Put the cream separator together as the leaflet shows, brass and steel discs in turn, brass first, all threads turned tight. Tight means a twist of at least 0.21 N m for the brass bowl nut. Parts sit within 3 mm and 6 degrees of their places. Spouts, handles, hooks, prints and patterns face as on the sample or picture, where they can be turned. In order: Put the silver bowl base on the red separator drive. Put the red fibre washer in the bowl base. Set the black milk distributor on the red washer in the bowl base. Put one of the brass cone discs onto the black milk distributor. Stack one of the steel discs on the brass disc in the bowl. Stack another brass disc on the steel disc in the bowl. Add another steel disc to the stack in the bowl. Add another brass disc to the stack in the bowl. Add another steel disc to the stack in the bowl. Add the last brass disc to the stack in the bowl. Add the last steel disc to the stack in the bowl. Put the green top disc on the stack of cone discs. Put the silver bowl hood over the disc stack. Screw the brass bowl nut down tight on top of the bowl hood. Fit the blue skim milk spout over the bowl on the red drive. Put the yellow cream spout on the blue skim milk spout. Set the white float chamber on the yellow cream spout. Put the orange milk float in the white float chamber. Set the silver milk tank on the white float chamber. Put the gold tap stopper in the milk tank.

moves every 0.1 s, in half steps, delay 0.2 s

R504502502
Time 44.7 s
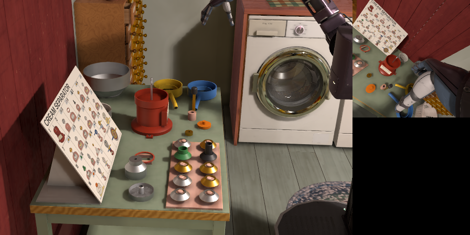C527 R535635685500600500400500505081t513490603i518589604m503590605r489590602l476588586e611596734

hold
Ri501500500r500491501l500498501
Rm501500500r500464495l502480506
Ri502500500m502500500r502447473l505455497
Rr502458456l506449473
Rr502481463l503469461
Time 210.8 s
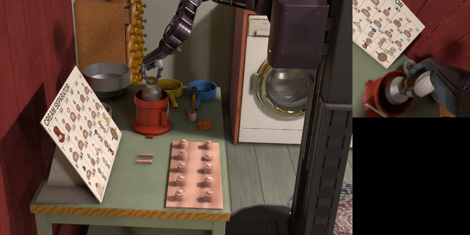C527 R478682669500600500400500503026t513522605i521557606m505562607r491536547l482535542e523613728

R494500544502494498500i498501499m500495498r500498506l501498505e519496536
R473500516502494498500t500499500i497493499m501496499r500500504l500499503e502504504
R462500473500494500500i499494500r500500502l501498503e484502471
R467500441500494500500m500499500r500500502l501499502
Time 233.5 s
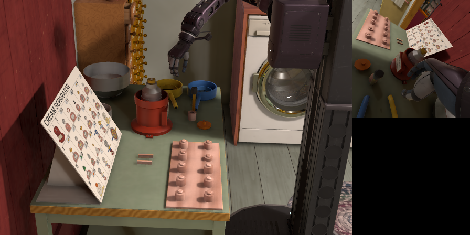C527 R504689703500600500439500420034t512516604i520562605m505562605r492534555l482533550e559619766

R541532534502460500500
R541532534500460500500
R541532534500460500500
R541532534502460500500
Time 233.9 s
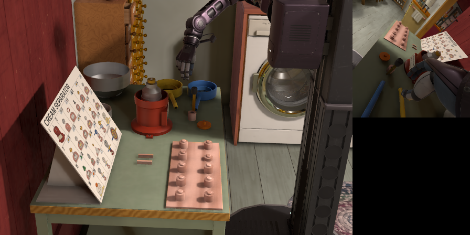C527 R512696710500600500464500407034t512516604i520562605m505562605r492534555l482532550e566623769

R539532533502460500500
R539532533500460500500
R541532536500460500500
R539530535500460500500
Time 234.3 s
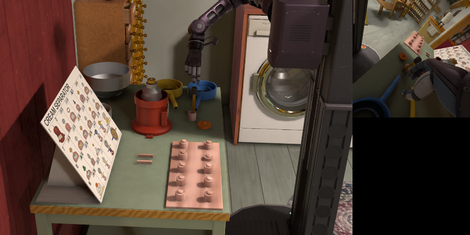C527 R521702718500600500492500400034t512516604i520562605m505562605r492534555l482532550e570626770

R539530533502462500500
R532524527502470500500
R523518518502478500500
R511508509
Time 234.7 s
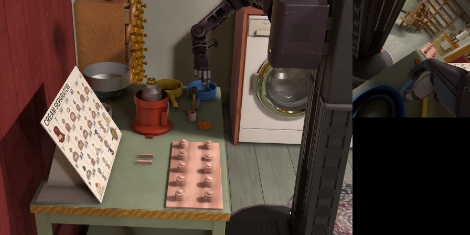C527 R529709725500600499520499402034t512516604i520562605m505562605r492534555l482532550e571629771

R504502502500496498500
hold
hold
hold
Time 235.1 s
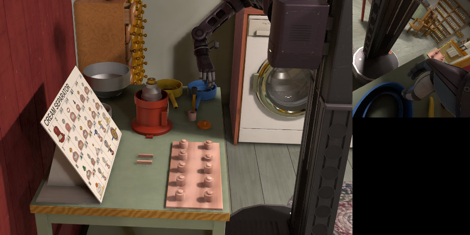C527 R532711728500600500530500405034t512516604i520562605m505562605r492534555l482532550e572629771

hold
R498500498
hold
hold
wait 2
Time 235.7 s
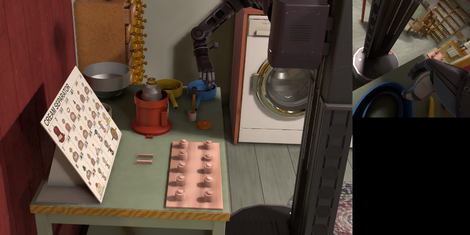C527 R532712728500600500530500405034t512516604i520562605m505562605r492534555l482532550e571629770

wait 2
Rt500505500i500496500m500495500
hold
Ri500495500m500495500
Rt500504500i500496500m500495500
Rt500504500i500496500m500496500
Rt500504500i500496500
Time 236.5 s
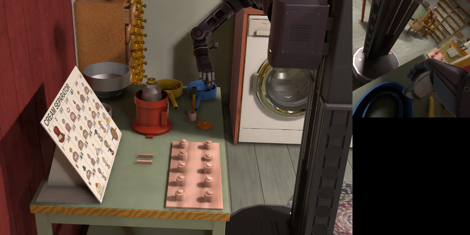C527 R532712728500600500530500405025t512520604i520558605m505558605r492534555l482532550e571629770

Ri500499500
Rt501510497i499495499m500494498r500500499l500501498
Rt500504499i500498499m500498499r500500501l500501500
Rt501510497i499494499m500495498r500500498l500500499
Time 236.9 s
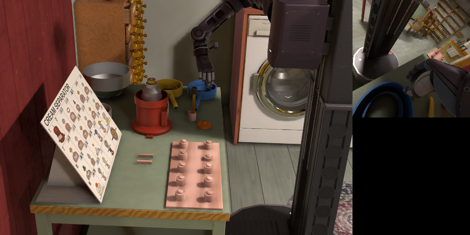C527 R532712728500600500530500405017t513524604i520554605m505554605r492534555l482532550e571629770

R500510498t499496502i500502501m500503501r500500501l500500501
R500530496e484506495
R500546496r500500501e473514490
R498548498e477516490
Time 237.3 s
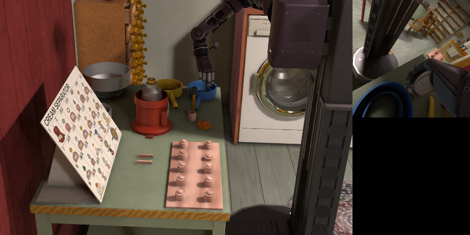C527 R532712728500600500530500405005t513532603i519550605m505550604r492534554l482533549e571630770

R500538498e487516493
R502518498e496506498
hold
hold
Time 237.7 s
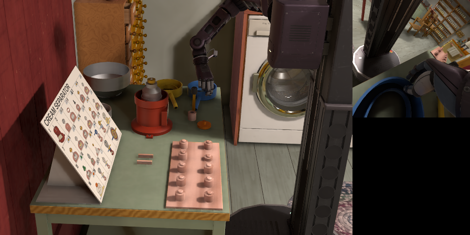C527 R532721728501600500530500405014t512526605i520553605m505553605r492534556l482533550e566633768

hold
Rt501507500i500495500m500496500
hold
Rt500507500i500494500m500495500
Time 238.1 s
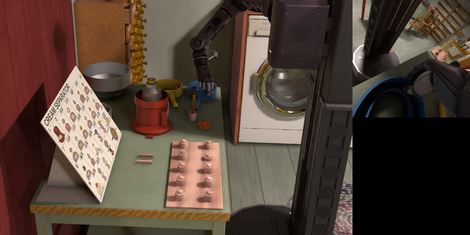C527 R532722728500600500530500405014t512526605i520553605m505553605r492534556l482533550e566633768

Rt500506500i500494500m500495500
Ri500494500m500495500
Rt500501499i500499499m500495500
Rt501510497i499494498m500497499
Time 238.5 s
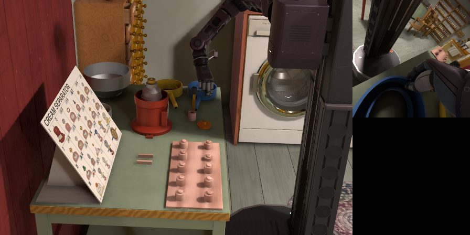C527 R532722728500600500530500405001t513533605i520547606m505547605r492534556l482533550e566633768

Rt502524489i497489495m500492495r500500498l501500498
Rt505536480i496483492m499487491
Rt505537477i495481490m499484490r500500497
R500486498t506536478i496480490l500500498
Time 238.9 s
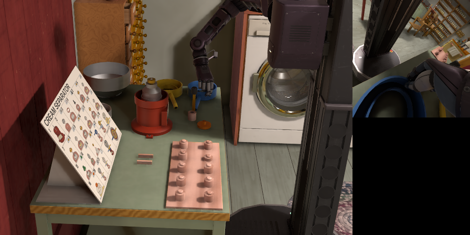C527 R532722728500600500530500405000t512535605i520546606m506545605r492534555l482533549e566633768

R500462498r500500498
R496432502500498502500i495481490r500500498l500500498
R494406505500496500500r500500498l501501498
R485392507500496500500
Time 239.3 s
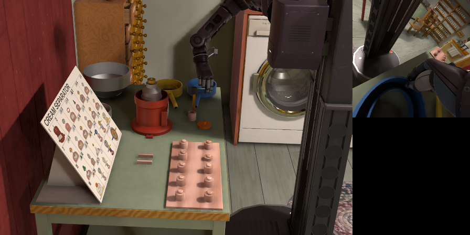C527 R532717728500600500530500405000t512536605i519545606m504545605r492534552l482533547e567632769

R474388500500496500500r500500498l500500498
R461394485500496500500e490470499
R451404464500496498500e464472493
R447420441500496498500m500484490r500501498l500501499e447472481
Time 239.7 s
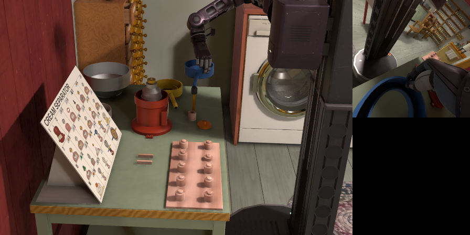C527 R528695729499600500533500406000t512536605i520545606m504545605r492533550l482534545e574626771

R444434425502496500500e432476474
R443444413500496500500e423476465
R446456405500496500500e419474457
R448466401500496500500r499501499l500501499
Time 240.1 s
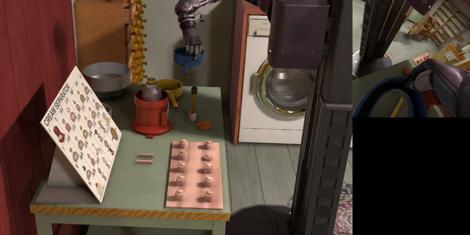C527 R516679717500600500536500407000t512536605i520545606m504545605r492534548l482535543e563620768

R450470399500496500500
R451476397498496502500
R449480397498496502500e424490429
R449484397500496502500e428486422
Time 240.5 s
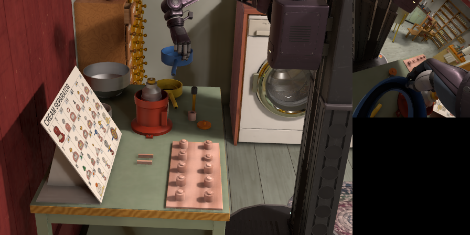C527 R505672696501600500539500408000t512536605i520545606m504545605r491535547l482536543e546615757

R451488395500496502500e431492414
R449492395500496502500e438500408
R449496397500496500500e444504403
R453498412500496502500
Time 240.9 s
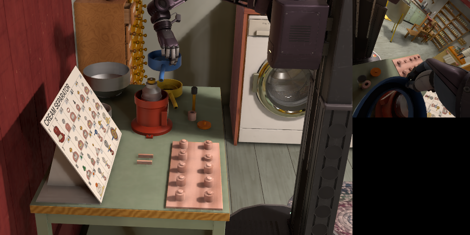C527 R494669675501600500542500409000t512536605i520545606m504545605r491535547l482536543e530613741

R464500431500496502500
R478500458
R492500481
hold
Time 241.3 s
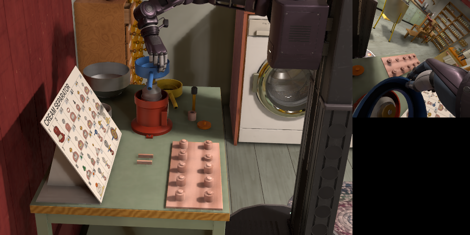C527 R485669658501600500544500410000t512536605i520545606m504545605r491535547l482536543e520615722

hold
hold
hold
hold
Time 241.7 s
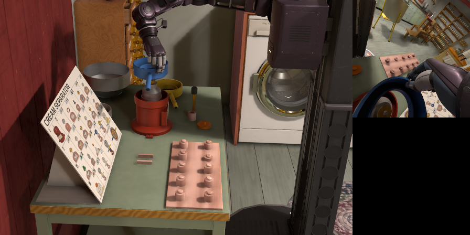C527 R484669657500600500544500410000t512536605i520545606m504545605r491535547l482536543e519615720

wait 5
R502502502496504500500
R500510504492510497500
R502534504492508497500
R502556500494504499500
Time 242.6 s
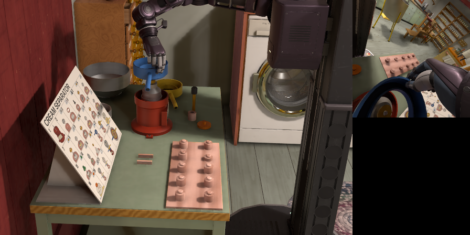C527 R484669657500600499543499410000t512536605i520545606m504545605r491535547l482536543e520616721

R502572496e498536498
R503572494
R502556496
R502534498
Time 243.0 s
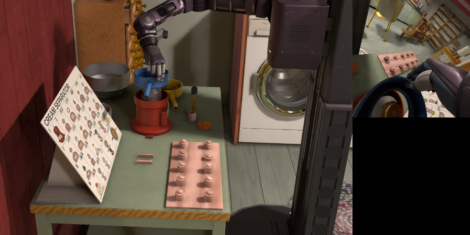C527 R484679658502600494540494408000t512536605i520545606m504545605r491535547l482536543e520623722

R502518500
R502512500
R500508500504502502500
R502508496508502505500
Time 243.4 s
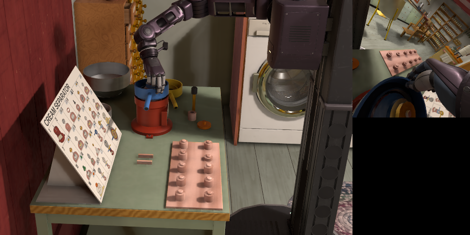C527 R484689657502600494540494408000t512536605i520545606m504545605r491535547l482536543e520628721

R504508494510500505500
R504508494510500505500
R503504494
Rt508536478i495480490m499484489r500501500
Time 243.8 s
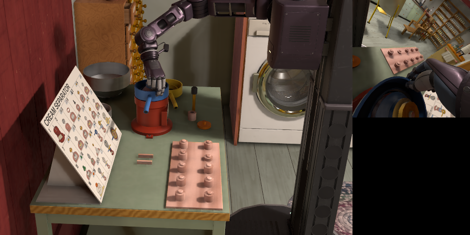C527 R484691657499600499539499408000t512536605i520545606m504545605r491535547l482536543e519627720

R502500498
hold
hold
hold
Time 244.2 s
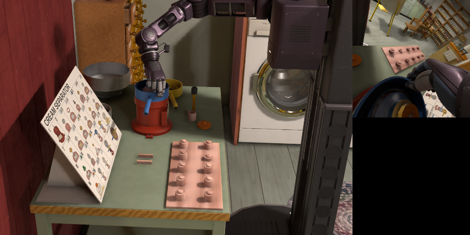C527 R484691657498600501539501408000t513536605i520545606m506545605r491536547l482536542e519627720

hold
R502502498
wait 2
R502502498500496500500
R502502498500494500500
hold
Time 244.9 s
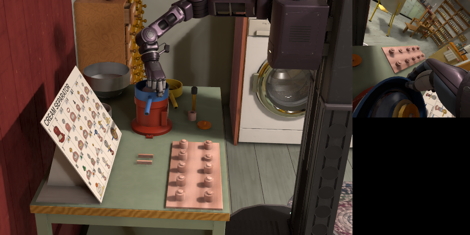C527 R484691657498600501539501408000t513535605i519545606m506545604r491536547l482536542e519627720

hold
Rt505528485i497485493m498488493
Rt502510496i499495498m499496498
Rt500499500i500501500m500501500
Rt500497500i500503500m500503500
Rt500496500i500505500m501505500
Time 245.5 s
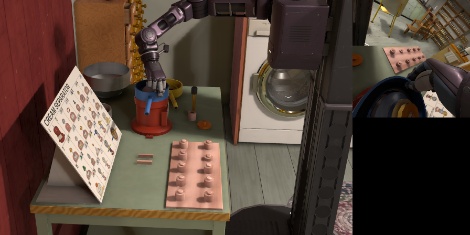C527 R484691657498600501541501409000t513534605i519545606m506546605r491536547l482536542e519627719

Rt500491499i500509499m500510500r500499504l500499503
Ri500506499m500506500r500499503l501498504
Rt500496500i500503500m499502501r500499506l501497504
R502494496t500499500r500500503l500499503
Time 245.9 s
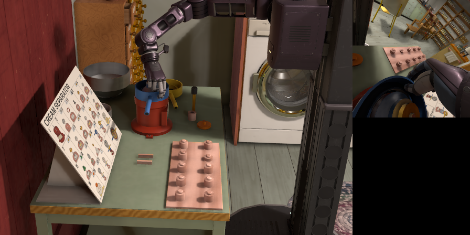C527 R484692657498600501541501409013t513528605i519552605m506553605r491535549l481535544e519628719

R502474498r500500503l500500502
R504456500500502500500l500500502
R509456513500516500500r500500502e509462533
R514466527500530500500i501499500e520460552
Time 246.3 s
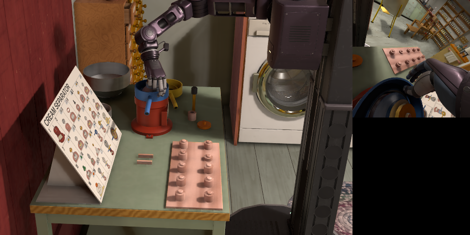C527 R484689657498600501541501409016t513526604i519554606m505553606r491535553l482533548e519627719

R517476540500538500500l501500501e527464563
R516486546500540500500r500499501
R514490547500538500500
R514494547500538500500
